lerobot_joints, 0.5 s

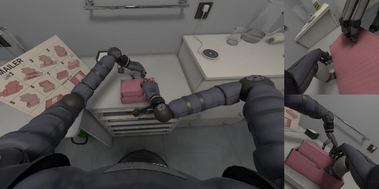R joints 76 27 -114 125 -12 -80 107, 483 17 879, 53 23 -82, 78 24 57, 35, tips 15 22 125, 21 72 126, 4 72 125, -12 73 122, -28 75 109. L joints 51 18 -40 71 71 -75 -46, 613 58 838, 2 -7 -100, -25 96 -7, 35, tips 15 -22 124, 21 -72 125, 4 -72 125, -12 -72 122, -27 -75 109. Torso joints 654. Base. Camera 122 4 1354, 57 3 -82, 6 -100 0
{"right_j1.pos": 76.0, "right_j2.pos": 26.6, "right_j3.pos": -113.6, "right_j4.pos": 124.8, "right_j5.pos": -12.3, "right_j6.pos": -80.4, "right_j7.pos": 107.2, "right_grip.pos": 37, "right_thumb_x.pos": 15.2, "right_thumb_y.pos": 21.8, "right_thumb_z.pos": 124.5, "right_index_x.pos": 21.5, "right_index_y.pos": 72.0, "right_index_z.pos": 125.5, "right_middle_x.pos": 4.2, "right_middle_y.pos": 72.4, "right_middle_z.pos": 125.4, "right_ring_x.pos": -12.5, "right_ring_y.pos": 72.9, "right_ring_z.pos": 122.0, "right_little_x.pos": -27.5, "right_little_y.pos": 74.7, "right_little_z.pos": 108.9, "left_j1.pos": 50.5, "left_j2.pos": 17.8, "left_j3.pos": -39.8, "left_j4.pos": 70.9, "left_j5.pos": 70.7, "left_j6.pos": -74.9, "left_j7.pos": -46.2, "left_grip.pos": 36, "left_thumb_x.pos": 14.7, "left_thumb_y.pos": -22.0, "left_thumb_z.pos": 124.2, "left_index_x.pos": 21.1, "left_index_y.pos": -71.7, "left_index_z.pos": 125.2, "left_middle_x.pos": 3.9, "left_middle_y.pos": -72.2, "left_middle_z.pos": 125.1, "left_ring_x.pos": -12.2, "left_ring_y.pos": -72.5, "left_ring_z.pos": 121.6, "left_little_x.pos": -27.4, "left_little_y.pos": -74.6, "left_little_z.pos": 109.3, "t1.pos": 653.7, "forward.pos": 0.0, "left.pos": 0.0, "turn_left.pos": 0.0}

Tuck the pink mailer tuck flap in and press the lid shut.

{"right_j1.pos": 79.8, "right_j2.pos": 25.1, "right_j3.pos": -109.8, "right_j4.pos": 123.7, "right_j5.pos": 7.9, "right_j6.pos": -78.5, "right_j7.pos": 102.0, "right_grip.pos": 21, "right_thumb_x.pos": 14.0, "right_thumb_y.pos": 26.0, "right_thumb_z.pos": 124.2, "right_index_x.pos": 20.5, "right_index_y.pos": 72.0, "right_index_z.pos": 125.5, "right_middle_x.pos": 4.2, "right_middle_y.pos": 71.5, "right_middle_z.pos": 125.4, "right_ring_x.pos": -12.5, "right_ring_y.pos": 72.9, "right_ring_z.pos": 122.0, "right_little_x.pos": -27.2, "right_little_y.pos": 75.3, "right_little_z.pos": 109.5, "left_j1.pos": 50.4, "left_j2.pos": 17.8, "left_j3.pos": -39.9, "left_j4.pos": 71.1, "left_j5.pos": 70.8, "left_j6.pos": -75.0, "left_j7.pos": -46.3, "left_grip.pos": 36, "left_thumb_x.pos": 16.7, "left_thumb_y.pos": -22.0, "left_thumb_z.pos": 124.2, "left_index_x.pos": 21.6, "left_index_y.pos": -71.1, "left_index_z.pos": 125.1, "left_middle_x.pos": 3.9, "left_middle_y.pos": -72.2, "left_middle_z.pos": 125.2, "left_ring_x.pos": -12.2, "left_ring_y.pos": -72.4, "left_ring_z.pos": 121.7, "left_little_x.pos": -27.3, "left_little_y.pos": -74.5, "left_little_z.pos": 109.3, "t1.pos": 653.8, "forward.pos": 0.0, "left.pos": 0.0, "turn_left.pos": 0.0}
